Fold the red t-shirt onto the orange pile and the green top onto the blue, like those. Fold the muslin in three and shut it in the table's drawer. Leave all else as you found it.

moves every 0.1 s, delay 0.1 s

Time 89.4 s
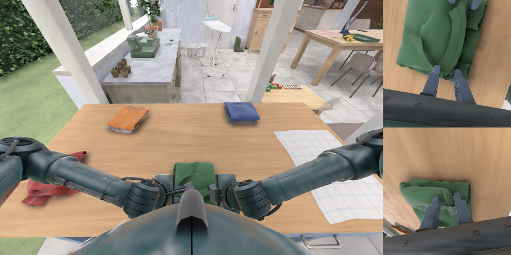C544 R520629300474589537501539408031e605560295 L489629300525589538501539408030e403567296 E500545

R500496487492500500504 L500496487492500500504
R502492486491500500500 L498492485491500500500
R504488486491500500500 L496488485490501500500e495487502
R508484492491500500500 L492484492491501500500
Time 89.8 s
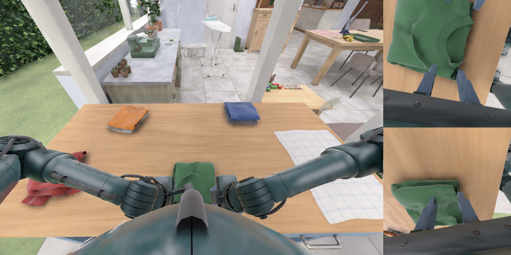C544 R521627294474593526501527404038e607556295 L488627294525593527501527404038e402564296 E500545

R511482500492500500500 L489482500493500500500
R512481504493500500500e514475493 L488482503493500500500
R513482505494500499500 L487482505493500500500
R521485510494500499500 L479484510494500501500
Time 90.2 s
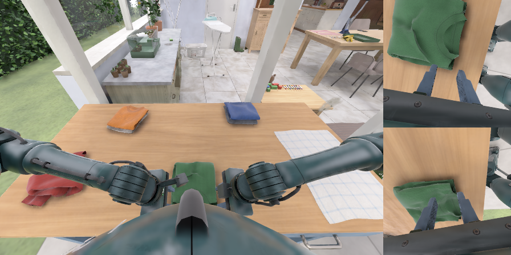C544 R526618294474595515501516401038e613546292 L483619293526595516501516401038e395555294 E500545

R529488516495500498500 L471488515496500502500
R533489519496500497500 L468490517496500502500
R533490519497500497500 L467490518496500502500
R533490519497501498500 L466490519497500503500
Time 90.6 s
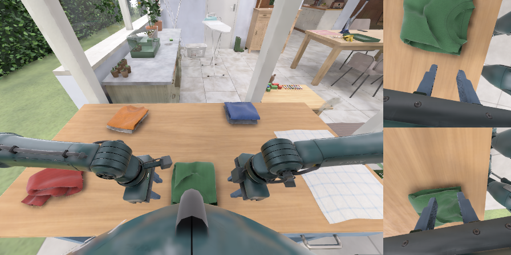C544 R538613301477597509502509400038e623539281 L471613300524597509501509400038e383547284 E500545

R533490519496500498500 L466490518497499503500
R534490519496500497500 L467490518496499503500
R533490519497500497500e508491485 L467490519496500503500e489488484
R533490519497500497500 L466490518496500502500e491490484
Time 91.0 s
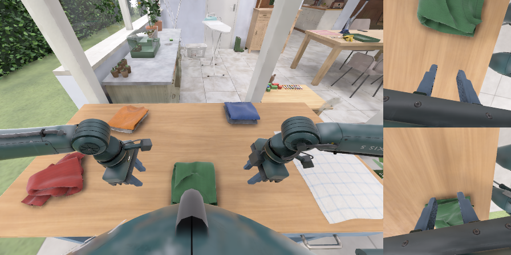C544 R552609309480598503501504400038e628536272 L457609308520598504501504400038e377542276 E500545

R531490518497500497500 L468490517497500502500e492491486
R519494511498500498500 L481494510e497497493
R507498504 L494498503499500501500e499498499
Le501501501
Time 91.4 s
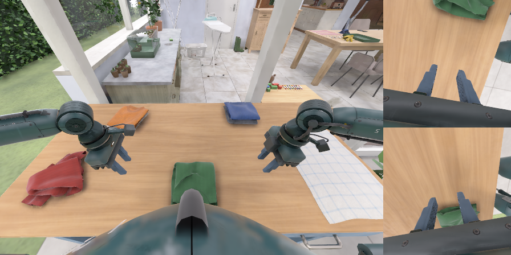C544 R563605315483598500502500400038e629535269 L446605313518598500501500400038e375540272 E500545

hold
L500501500
hold
hold
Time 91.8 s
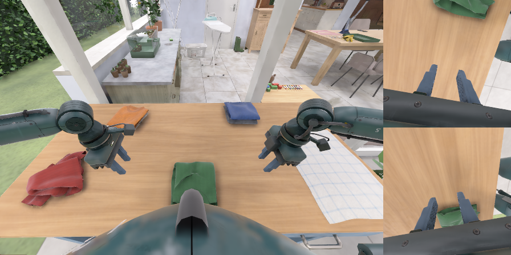C544 R563605315483599500502500400038e629535269 L446606313517598500501500400038e375540272 E500545

R482502505497500498503
R464504510494500496504
R456505512493500495500
R457505511493500495503
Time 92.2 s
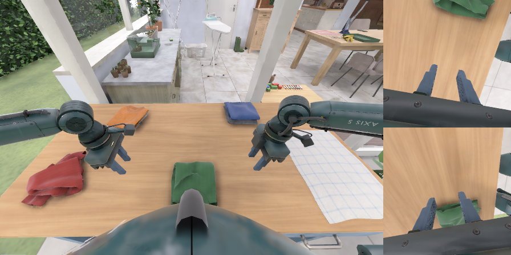C544 R551607318488599493502493400042e620534285 L446606313517598500501500400038e375540272 E500545

R458505510493499496500e459498543
R458505511493499496500e455499539
R457505511493499496500
R457504511494500496505
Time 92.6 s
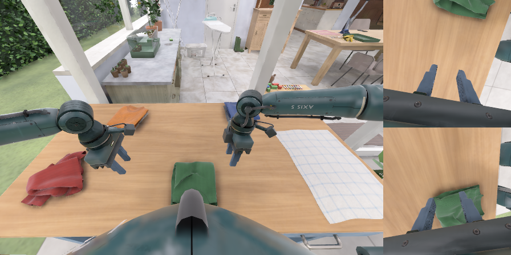C544 R532608323495598482502482402045e600534302 L446605313517598500501500400038e375540272 E500545

R458504511494500496500
R460506510494499496500
R467512508496499497500
R476518505
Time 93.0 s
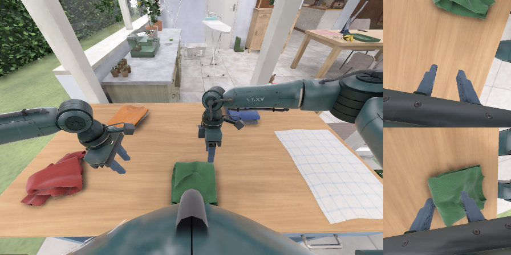C544 R516611327501596474501474404050e580537311 L446605313517598500501500400038e375540272 E500545

R481521504
R481521504
R480521504
R481521503
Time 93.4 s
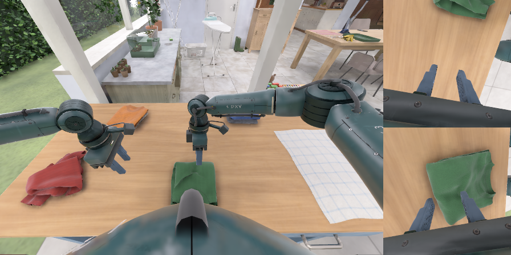C544 R507621329501596473501473404050e570544313 L446605313517598500501500400038e375540272 E500545

R489519502
R497517501
R501515500
R500514500
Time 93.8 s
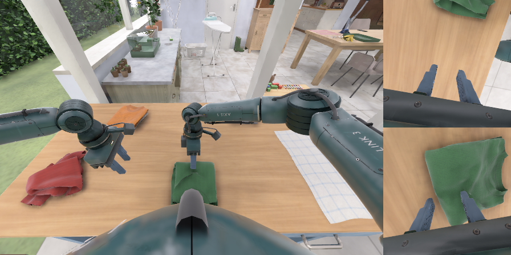C544 R504628329501596474501474404050e566548313 L446605313517598500501500400038e375540272 E500545

R500509500
hold
hold
hold
hold
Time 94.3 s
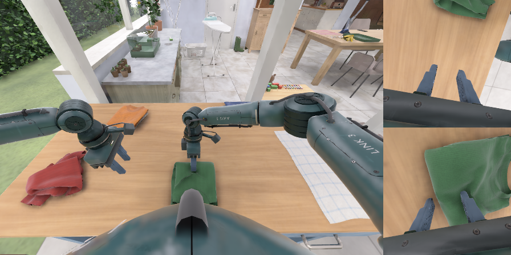C544 R504631329501597474501474403050e566550313 L446605313517598500501500400038e375540272 E500545

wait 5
R500503500
R500506500
R499507500
R499507500
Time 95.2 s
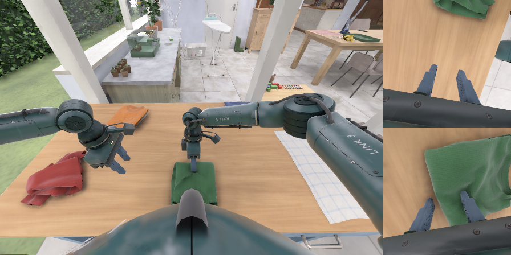C544 R504632329501596474501474404050e565551313 L446605313517598500501500400038e375540272 E500545

R500507500
R501506500
R500504500
hold
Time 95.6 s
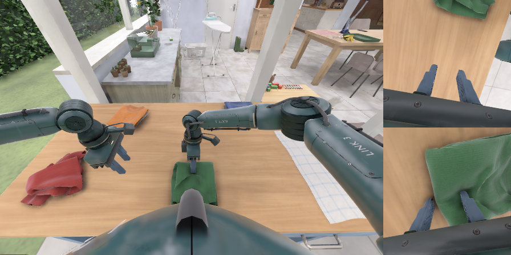C544 R504635329501596474501474404050e565552313 L446605313517598500501500400038e375540272 E500545

hold
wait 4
R500500499500500500493
R500500498500500500485
R500499497
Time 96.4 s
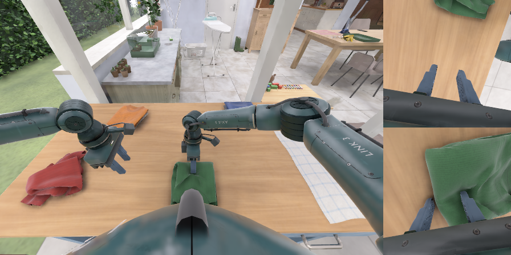C544 R504635329501596474501474404044e565552313 L446605313517598500501500400038e375540272 E500545

R501499497500500500490
R501500497
R500500497500500500492
R500500497
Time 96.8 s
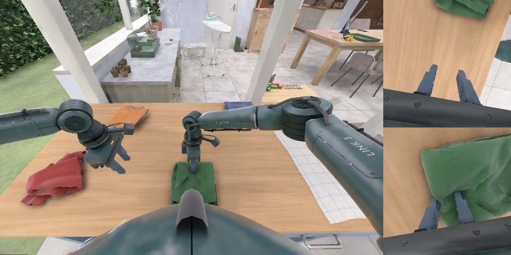C544 R504635328501596474501474404025e566552313 L446605313517598500501500400038e375540272 E500545

R500500497500500500493
R500500497
R500500497500500500494
R500500497
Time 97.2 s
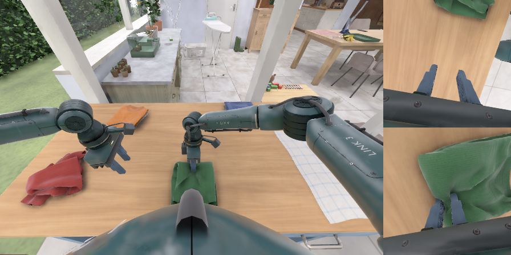C544 R504634327501597474501474403011e566552313 L446605313517598500501500400038e375540272 E500545

R500500497500500500495
R500500497
R500500497
hold
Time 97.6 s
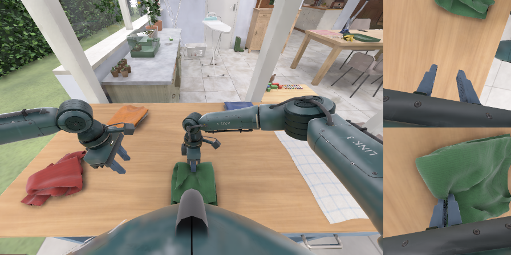C544 R504634325501597474501474403005e567551313 L446605313517598500501500400038e375540272 E500545

hold
hold
hold
hold
hold
hold
hold
hold
hold
hold
hold
hold
hold
hold
hold
R500500500
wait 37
R500498507
R500495515
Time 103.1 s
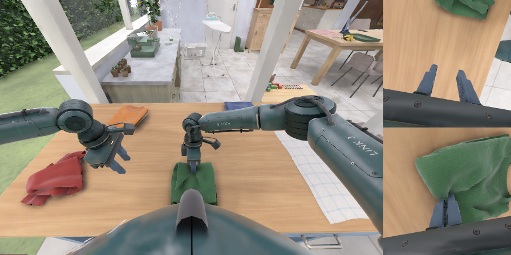C544 R504634325501597474501474404005e567551313 L446605313517598500501500400038e375540272 E500545

R499494518
R499494519
R500495520
R500496521500502500500
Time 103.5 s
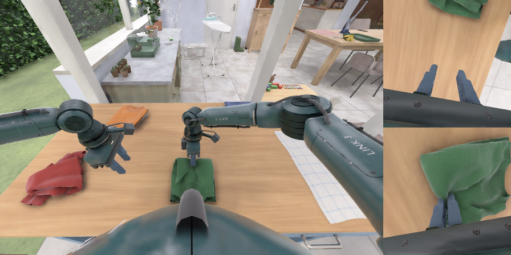C544 R504632333501596474501474404005e564551313 L446605313517598500501500400038e375540272 E500545

R500498523500508500500
R502500524499515500500
R504501524498519501500
R505500524498519501500
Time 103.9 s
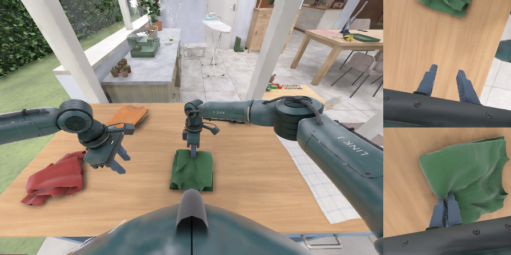C544 R505631343497596472487472405005e560553313 L446605313517598500501500400038e375540272 E500545

R508500524498519500500
R510500523498519500500
R512500522499519501500
R513500522499519501500
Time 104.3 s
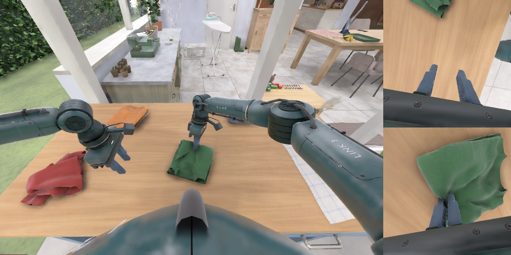C544 R508631353488595471461469413005e558555313 L446605313517598500501500400038e375540272 E500545

R516500520498519501500
R517500518498519502500
R519500517499519502500
R520500515499519501500
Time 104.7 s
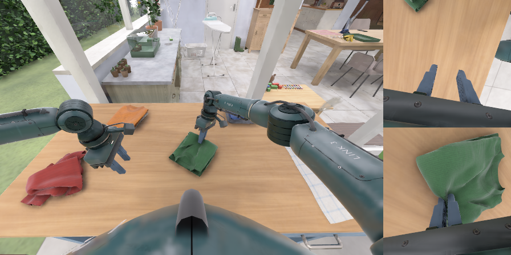C544 R515631362478594474439466429005e560557312 L446605313517598500501500400038e375540272 E500545

R522500513498519501500
R522500512498519502500
R523500510499519502500e522497498
R524500507499519502500
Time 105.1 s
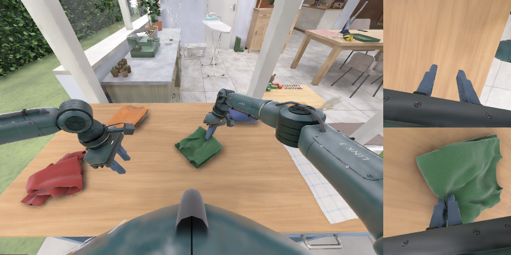C544 R524631367469593479422463450005e568557312 L446605313517598500501500400038e375540272 E500545

R525499505499519502500
R525500503499519502500
R524500501500519503500
R523500499500517503500
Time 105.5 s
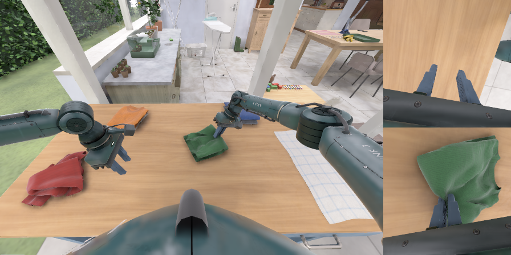C544 R535632369462592488412460474005e583556308 L446606313517598500501500400038e375540272 E500545

R515500499499511502500
hold
R499500500
hold
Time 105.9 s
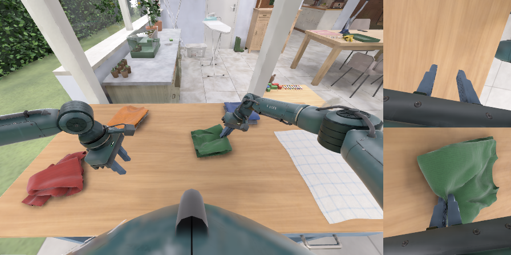C544 R540632369458591493410458487005e588556307 L446606313517598500501500400038e375540272 E500545

hold
hold
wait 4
R510500498500508500500
R521500495500516500500
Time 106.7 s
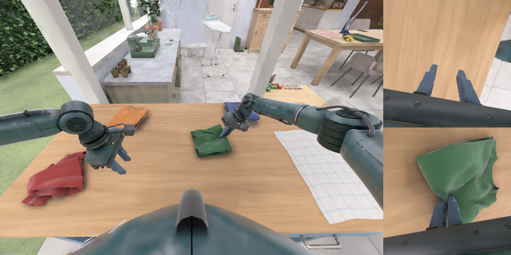C544 R540632369458591494410458487005e590556306 L446606313517598500501500400038e375540272 E500545

R526499492500519500500
R524499490500519500500
R522500488500519500500
R521500487500519500500
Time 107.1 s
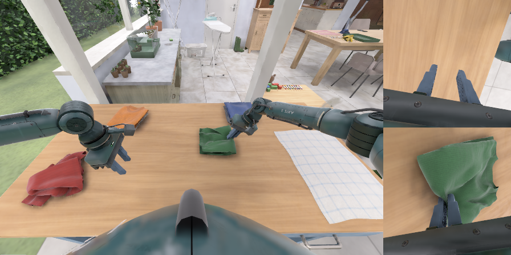C544 R551632365459591506410458513005e604552298 L446606313517598500501500400038e375540272 E500545

R520500485500519500500
R518499483500519500500
R516500481500519500500
R515500480499519500500
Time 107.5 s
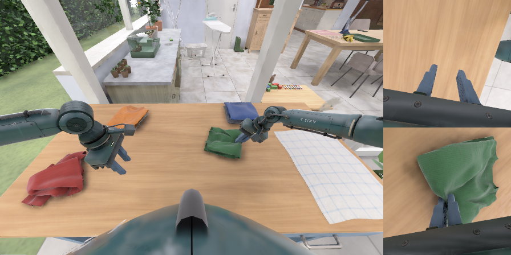C544 R559632358462591518417458537005e615548289 L446606313517598500501500400038e375540272 E500545

R514500479499519501500e516487484
R512500478500519500500e516487482
R509500477500519500500e515492481
R507500476499519500500e513496482
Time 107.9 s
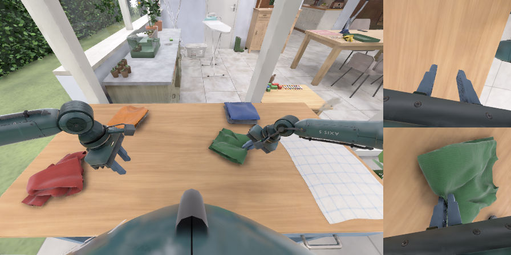C544 R564632349469591528431458559005e622543281 L446606313517598500501500400038e375540272 E500545

R505501476499519500500e511497484
R504501476499519500500
R502500476500519500500
R501500477500519500500
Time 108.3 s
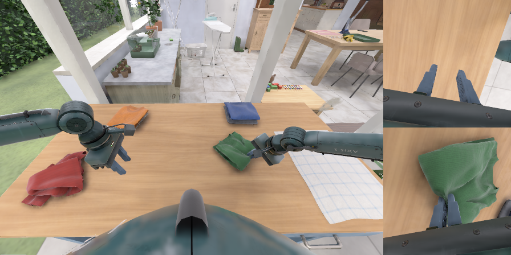C544 R567632338477591535450458576005e627544274 L446606313517598500501500400038e375540272 E500545

R501500478500520500500
R500500478500520501500
R500500478500519501500
R500501478500519500500
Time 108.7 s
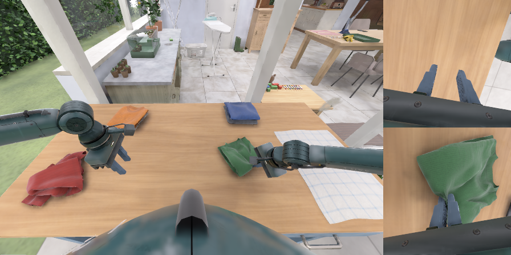C544 R567631328488591540474458587005e629547270 L446606313517598500501500400038e375540272 E500545

R501502478500520500500
R500503477500518500500e502513493
R500502477499511500500e503513489
R500502477
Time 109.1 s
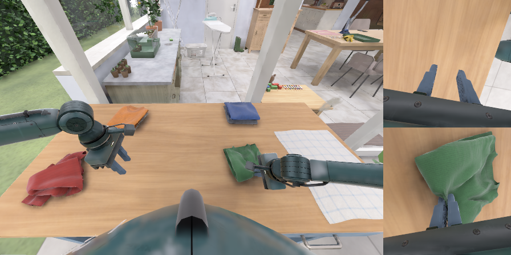C544 R567632318499591542497458591005e629551266 L446606313517598500501500400038e375540272 E500545

R501503477500501500500
R501503479
R500501487
hold
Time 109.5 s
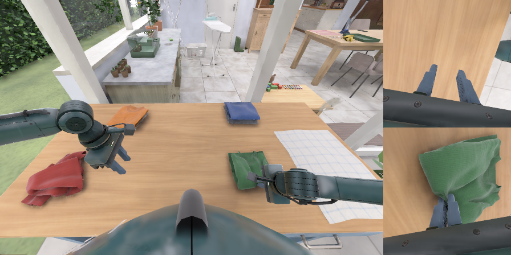C544 R567633309500591542499458591005e631552262 L446605313517598500501500400038e375540272 E500545

hold
hold
R500500500
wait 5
R500500499500500500514
R500499499500500500531
